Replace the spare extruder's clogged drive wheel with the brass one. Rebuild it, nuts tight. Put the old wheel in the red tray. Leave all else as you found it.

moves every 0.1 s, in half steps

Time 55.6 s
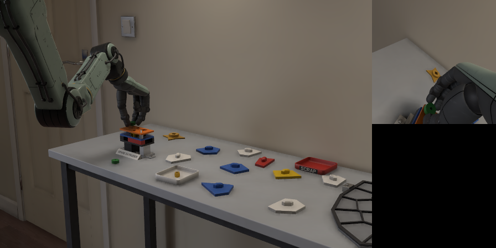C515 R458605663500600500565500576019t520536649i531575650m508573650r487548579e425570556

Rt501508498i500495499m500498498r500500496
Rt500506498i500497499m500498499
R500500500500498500500i499497499r500500496
R500500500500482500500t500506499i499496499m500497500r500500497
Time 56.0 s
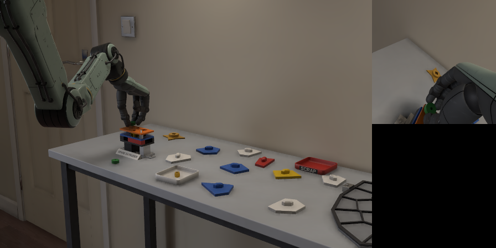C515 R458605663500600500563500578017t520538648i531575650m508573649r487548575e426570555

R500500500500466500500t501507499m500497499r500500497
R500500500500460500500i499495499r500501497
R501500499500460500500r500501497
R500500500500460500500t500508498r500501497
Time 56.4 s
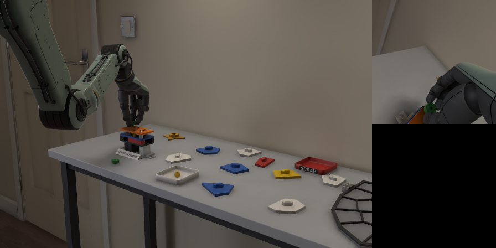C515 R458605663500600500537500593017t520538649i531575650m508573649r487549571e428571554

R500500500500460500500i499494498m500497499r500501497
R501500499500460500500t500509498m500496499
R501500499500460503500t500509497i499494498m500496498r500501498
R501500499500460503500r500502499
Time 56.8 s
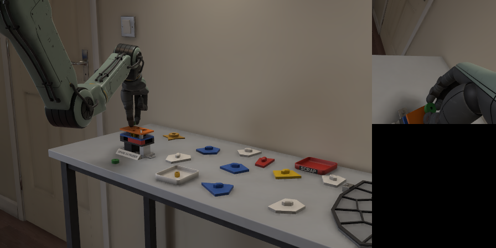C515 R458605663500600500506500600016t520539648i531575650m508573649r486551568e433570554

R500500500500460500500i499493498
R500500500500460500500
R501500499500460500500
R501500499500460500500
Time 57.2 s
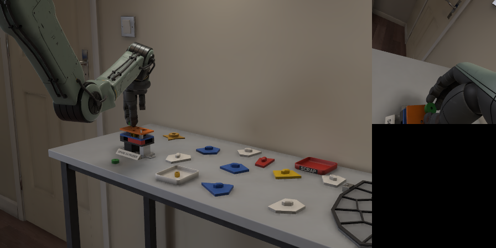C515 R458605663500600500479500598016t519539648i531575650m508573649r486552568e437567557

R500500500499460501500
R501500499499460501500
R501500499500460500500
R501498499500462500500
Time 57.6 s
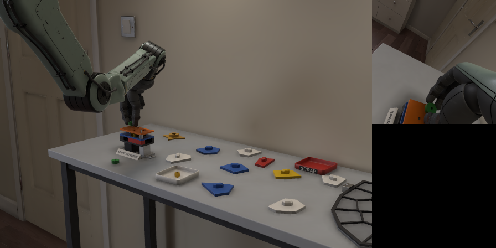C515 R458605663500600500446500584016t519539648i531575650m508573649r486552568e442562562

R501498499500462500500
R501500499499460501500
R501500499499462501500
R501500499500478500500
